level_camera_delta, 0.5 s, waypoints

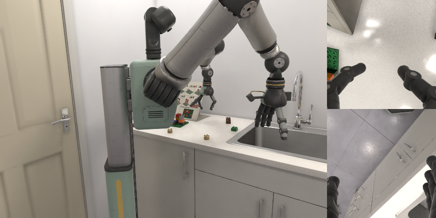R 382 270 830, 0 100 0, -7 0 100, 126, tips 0 -75 145, 23 74 147, 0 74 147, -23 74 147. L 278 354 1597, -3 100 0, 92 3 -40, 48, tips 0 34 145, 23 -101 130, 0 -32 147, -23 -103 129. Base. Camera 468, -1 22 98, 100 3 0

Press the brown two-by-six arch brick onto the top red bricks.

R500500500 L617513519500487500501t500500500i500498498m500499500r500500500 B500500500
